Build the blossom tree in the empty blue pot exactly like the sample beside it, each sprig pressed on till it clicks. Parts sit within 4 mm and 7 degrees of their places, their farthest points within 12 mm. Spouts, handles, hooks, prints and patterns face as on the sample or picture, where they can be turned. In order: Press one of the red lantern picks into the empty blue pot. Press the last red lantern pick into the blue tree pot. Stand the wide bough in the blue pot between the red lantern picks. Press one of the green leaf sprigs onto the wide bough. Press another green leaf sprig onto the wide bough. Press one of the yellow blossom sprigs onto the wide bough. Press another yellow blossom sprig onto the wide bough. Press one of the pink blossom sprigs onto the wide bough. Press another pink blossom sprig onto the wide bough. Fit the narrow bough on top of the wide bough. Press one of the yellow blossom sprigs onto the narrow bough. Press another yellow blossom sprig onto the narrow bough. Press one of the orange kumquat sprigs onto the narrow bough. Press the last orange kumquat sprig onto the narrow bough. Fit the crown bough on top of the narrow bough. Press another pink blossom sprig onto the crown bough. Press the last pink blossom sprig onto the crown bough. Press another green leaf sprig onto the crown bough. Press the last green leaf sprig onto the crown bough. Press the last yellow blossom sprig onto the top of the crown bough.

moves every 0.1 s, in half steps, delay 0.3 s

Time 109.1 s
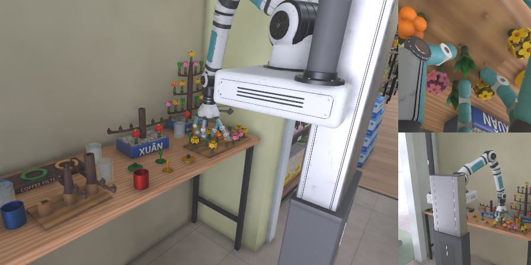C521 R516609533500600500417500445043t500471647i613464630m518524647r483524647l388464629e532451499

R502500499m497496500r503496500
R502500499t500504500m497496500r503496500
Rt500499500m499500500r501498500
R500496497t500512494i499500501m493490494r506491495l502501502
R500480497t500523486i496501503m487482487r512483488l506502505
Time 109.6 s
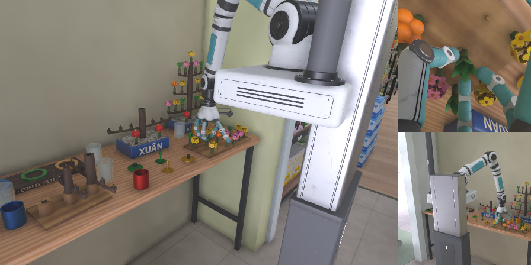C521 R516611533500600500417500445033t500475646i613464630m514519647r485520647l388464629e531453500

R496460498500502500500t500531479i493502506m483476482r517477482
R478438491500512500500l506502505
R456424481500526500500t500527481i494502505l506502505
R431420472500538500500t500525483i494502505r513480486l506502505
R416422468500544500500i494502505m484480484l506502504
R409428466500548500500i494502504r512480486l506502504
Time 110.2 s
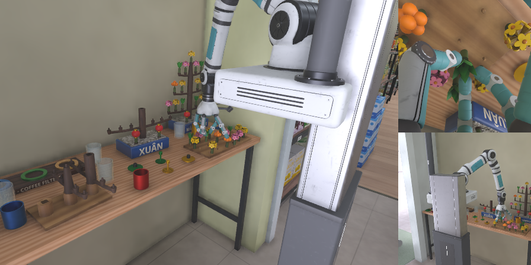C521 R514604532500600500415500448023t500481644i607465634m512515645r489516644l393465634e532447497

R407434467500550500500i497501502l507502504
R405440467498552501500l507502504
R402444466498552501500i498501501l506502504
R399448469498552501500l506502503
R399454469498554501500
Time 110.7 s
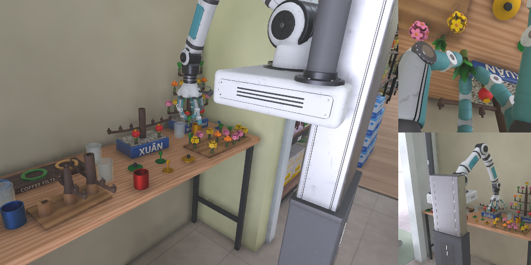C521 R491584524501600501401501487022t500481644i599468641m511515645r490516644l402468641e524434481

R395462471498554501500i497501502l502500501
R392470474501552502500i496501502l502500500
R389484479501552502500
R391498485498548501500
R406522496498538501500i498500501r512480485
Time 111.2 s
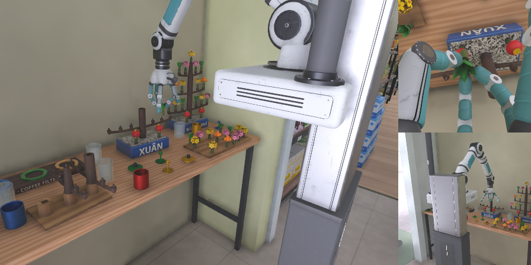C521 R463571515501600500407501536022t500481644i596469642m511515645r490516644l410471645e516433471

R428538504501526502500
R456538508501514502500
R480528510500506503500
R495514506
hold
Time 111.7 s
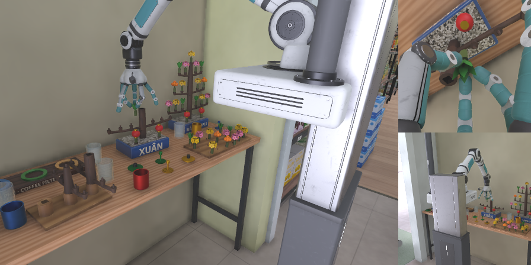C521 R438572512501600500426501567022t500481644i592470644m511515645r490516644l412471645e502446469

hold
hold
hold
hold
R506498501
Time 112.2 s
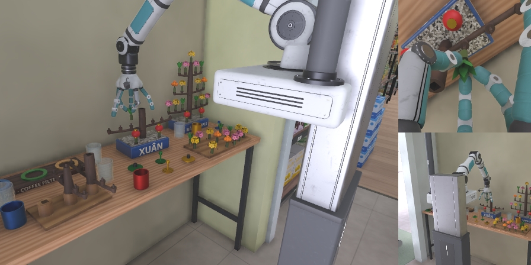C521 R433578513500600500429500570022t500481644i591470644m511515645r490516644l411471645e500450471

R507498502
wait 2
Rt501524484r511479485
hold
R500500500
R498504501
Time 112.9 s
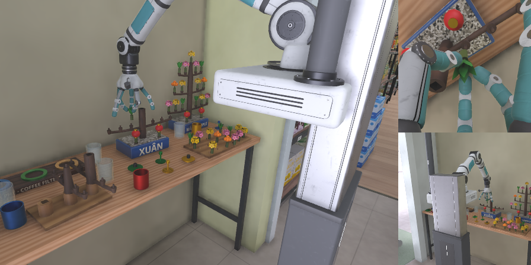C521 R434578514500600500429500570022t500481644i591470644m511515645r490516644l411471645e500450471

R500508500
R502508499
R503508500
R503508500
R503508500
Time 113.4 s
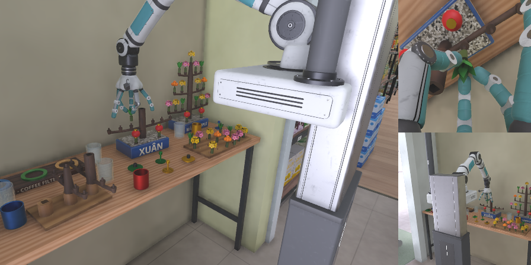C521 R433579513500600500429500570021t500481644i591470644m511515645r489515644l411471645e500451471

R503508500
R503508500t501524484m486479484
R503508500
R503510500
R503514500
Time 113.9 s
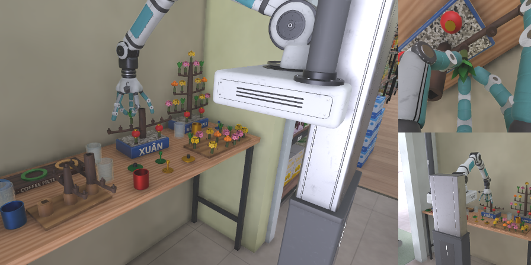C521 R433582514500600500429500570021t500481644i591470644m511515645r489515644l411471645e499453472

R502510499
R503512500
R503516500
R504520499
R504522499t501527483r514481485
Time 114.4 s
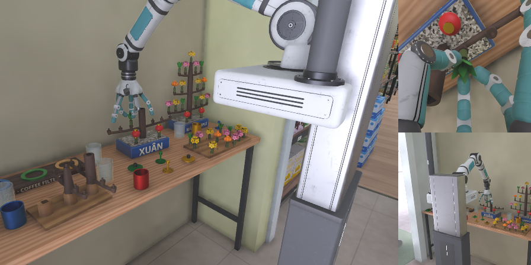C521 R432584513500600500429500570023t500480644i591470644m511515645r488515644l411471645e498455472

Rt500528481m485480484r516481485
hold
hold
R506516501t500517491m490487492r509488493
R506512501t500502499m499498499r501498499
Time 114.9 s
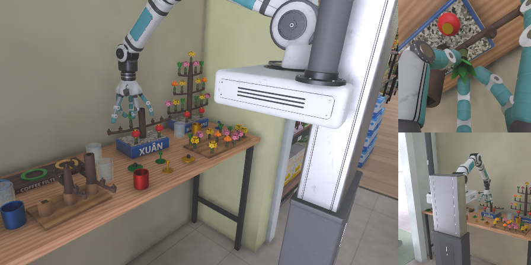C521 R432584513500600500429500570025t500479644i591470644m512516645r487516645l411471645e498456472

R506508501t500499500m499500500r500499500
R506504501m500500499r500500499
R506502501t500501500m500500499
R506498501t500501500m500501500r500500499
R506496501t500497499i503499499m503504500r497504500l497499499
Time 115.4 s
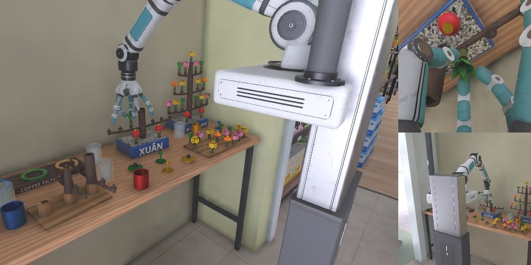C521 R432584513500600500429500570029t500475645i591470644m513517646r486517645l411471645e498455472

R506492501t500494500i512496493m505508501r496507501l489497494
R504478502t500492501i512496492m505509501r496508502l483495490
R504460502t500495501i509497493m503505501r498505501
R512438503500498500500t500499501i510497492r499502501l489497493
R529428508500494500500i511497490l492497494
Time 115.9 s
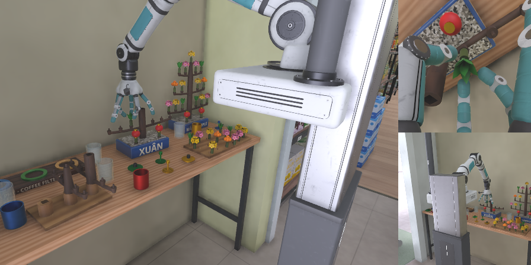C521 R433583513500600500429500570040t500471645i598468641m517522646r483522645l406469642e498454472

R560442523500486500500l493498494
R590472532500480500500m499499500
R606502540500476500500t500501500r501499500
R611524541499474498500t500507498i503499497m497495498r504495498l501500501
R610542540499474498500t500501500i505498496m500499500r501500500l499499499
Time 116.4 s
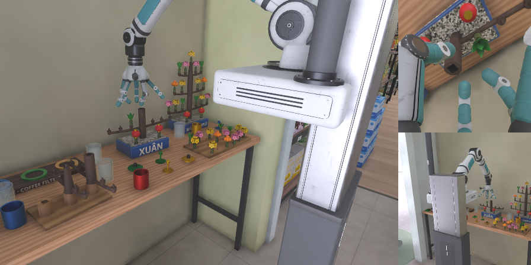C521 R442569517500600500424500565047t500468646i608465634m519526646r481525646l390464631e505443471

R607552539500476500500t500505498i503499497m497496498r503496498l502500502
R605558539502478499500t500498501i504499496m501501501r499501501l499500499
R603562537502478499500t500498501i503499497r499501501l499500499
R597568535500478500500i502499498
R590570532500478500500
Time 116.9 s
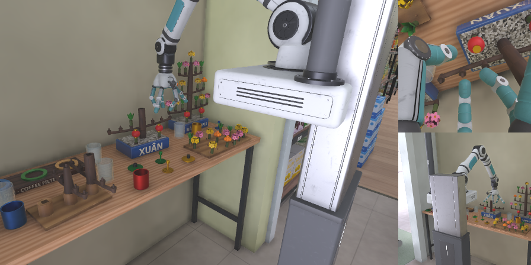C521 R470579528500600500411500545039t500473645i610464631m516522645r484522645l389464630e516439479

R575568526502482499500
R557562519502488499500
R536548511500492500500
R519532506
R507514502
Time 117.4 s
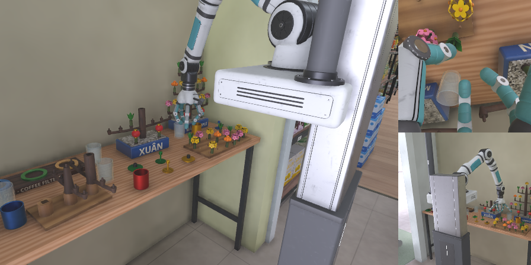C521 R493597537500600500404500528043t500470647i613463629m518524646r483524646l387463629e523447491

hold
hold
hold
hold
hold
R500498497
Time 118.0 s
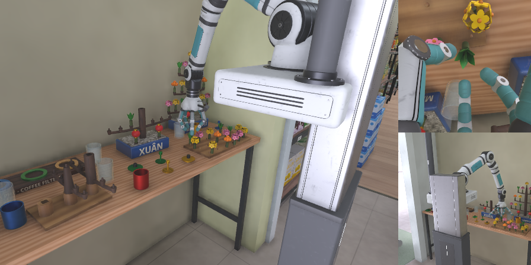C521 R497603538500600500403500526043t500470647i613463629m518524646r483524646l387463629e524452496

hold
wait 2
R500508500
R499516498
R499526498
R500532500t500502500m499499500r501499500
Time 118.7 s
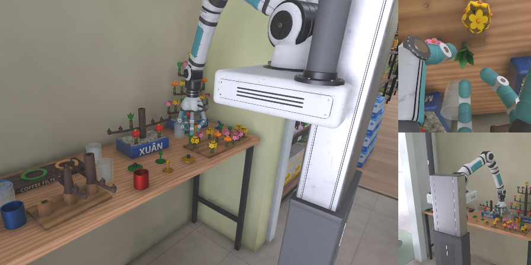C521 R497603538500600500403500526043t500470647i613463629m518524646r483524646l387463629e524452495

R502526499t500503499r501498499l500500501
R502518499t500508497i497501503m496495498r504494498l503501503
R502508499t500502500i501500500m499499500r501498500l500500501
R502504499t500504501m497497501r503497501
Rt500501502
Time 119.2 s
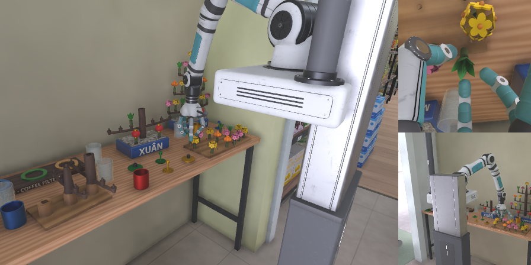C521 R496611538500600500403500526040t500472646i613463629m517523646r484523646l387463629e522457498

R502500499t500503501m498497501r502497501
Rt500501500m497495500r500499500
R502496499t500506497i501500499m497495497r503495497
R502482499t500518490i498500501m490487491r510486491l504501504
R499468498t500522487i495502504m489485489r512484489l506502505
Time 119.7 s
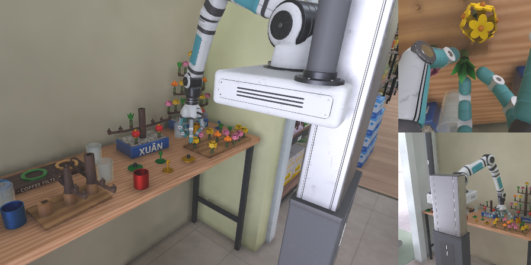C521 R496612538500600500403500526032t500476647i612464630m514520647r486520647l388464629e522459498

R482450496502506499500i493502506l506502505
R461436495502514499500t500521488i495502504m489485490r512484490l506502505
R437430493500522500500i497501503l506502505
R422430489498528501500t500520487i497501502m489484489r512483489l506502504
R412430489500530500500t500522485m487482487r513482487l506502504
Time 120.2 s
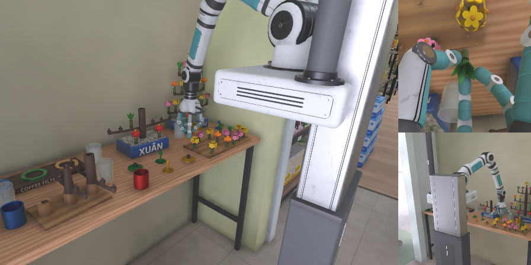C521 R494604538500600500404500529025t500480645i604466637m512517645r488517645l393465634e522454496

R412434489500530500500t500524483m486481486r514480485l506502504
R410438490500532500500t500525482m486480485r515480484l507502504
R412444489498532501500t500524483i502499499l507502504
R422456489498528501500
R437470493500522500500t500524483r514479484l505502502
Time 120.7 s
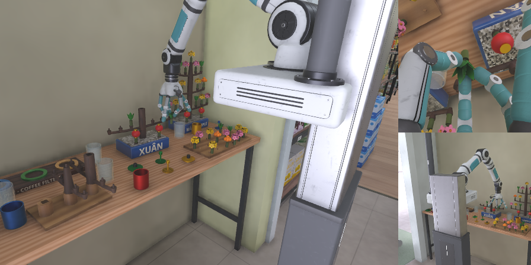C521 R471585535501600500415500553022t500482644i597468642m511516645r489516645l402468640e516446486

R458486494501514502500
R475498496501508502500t500523485m486481486r513480486l504501502
Rt500517490i499501501m489485490r511485490l503501501
R498500501498502501500m490486491r510485490l502501501
Rt500517490
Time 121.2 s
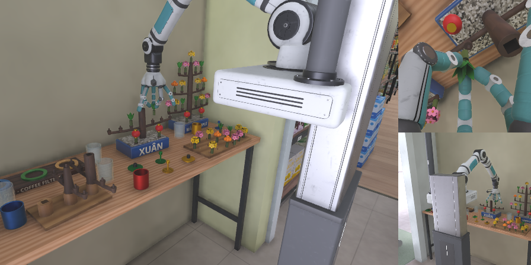C521 R453577533501600501428500569022t500482644i599468640m511516645r489516645l410471644e510447481

Rt500517490i500500499r510486490l499500500
hold
hold
R504498499t500517490m491487491r510486491
hold
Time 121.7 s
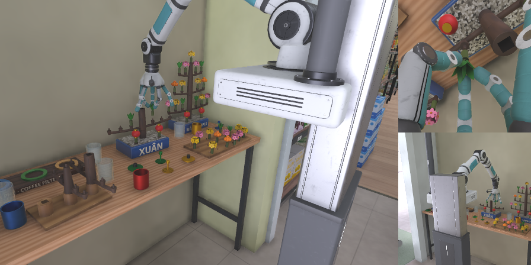C521 R452578533500600500429500571022t500481644i598468641m511516645r489516645l412472645e509448481

hold
hold
R503500500
R502504499m490486491r511486490
R502508499
R500508500
